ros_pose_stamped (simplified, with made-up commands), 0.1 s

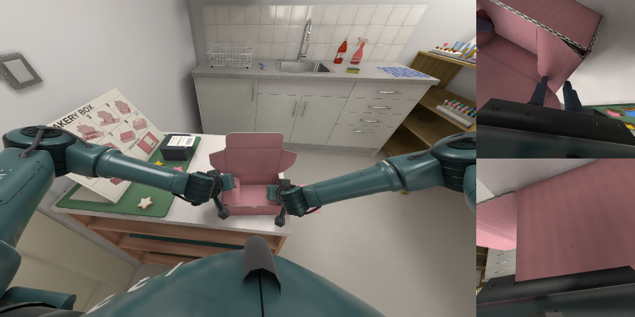R 491 -109 25, 69 2 -72, -4 100 -1, 2. L 462 90 73, 65 -15 -74, -13 94 -30, 31. Base. Head 6 43. Camera 110 8 534, 72 7 -69, 10 -100 0
right_pose: {position: {x: 0.4914, y: -0.1089, z: 0.0255}, orientation: {x: -0.019, y: 0.927, z: 0.005, w: 0.373}}
right_gripper: {position: 0.0018}
left_pose: {position: {x: 0.4620, y: 0.0901, z: 0.0726}, orientation: {x: -0.114, y: 0.926, z: -0.123, w: 0.338}}
left_gripper: {position: 0.0309}
base: {forward: 0.0000, left: 0.0000, turn_left: 0.000}
head: {pan: 0.100, tilt: 0.758}

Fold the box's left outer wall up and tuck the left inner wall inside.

right_pose: {position: {x: 0.4923, y: -0.1068, z: 0.0216}, orientation: {x: -0.026, y: 0.922, z: 0.005, w: 0.386}}
right_gripper: {position: 0.0005}
left_pose: {position: {x: 0.4623, y: 0.0873, z: 0.0566}, orientation: {x: -0.084, y: 0.938, z: -0.050, w: 0.332}}
left_gripper: {position: 0.0280}
base: {forward: 0.0000, left: 0.0001, turn_left: 0.000}
